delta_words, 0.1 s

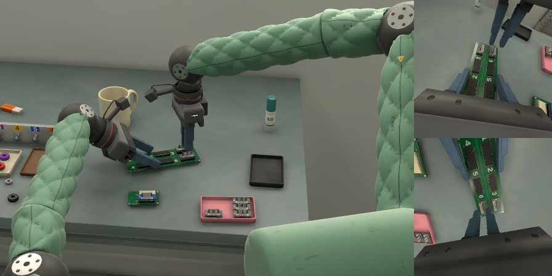R -28 892 1403, 0 100 -1, -30 1 95, 14. L -115 925 1394, 77 59 25, 30 0 -95, 59. Camera 947, 1 53 85, 100 -2 0

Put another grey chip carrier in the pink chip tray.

R left 1 down 1 away 2 tipaway 0 L down 11 tipleft 1
